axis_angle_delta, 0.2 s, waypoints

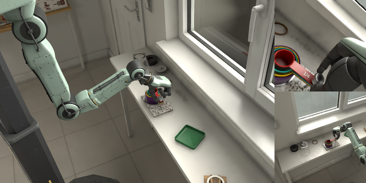R 527 -160 101, 0 0 -100, 97 -26 0, 16, tips 19 31 149, 21 79 150, 9 53 84, -13 50 75. Base. Camera -228 -990 1064, 46 62 -63, 74 -66 -11

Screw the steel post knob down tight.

position: 0.0 0.0 0.0; gripper: 1.2; thumb: -1.3 0.4 0.0; index: 1.3 -0.4 0.0; middle: 0.0 0.0 0.0; ring: 0.0 0.0 -0.1
base: 0.0 0.0 0.0
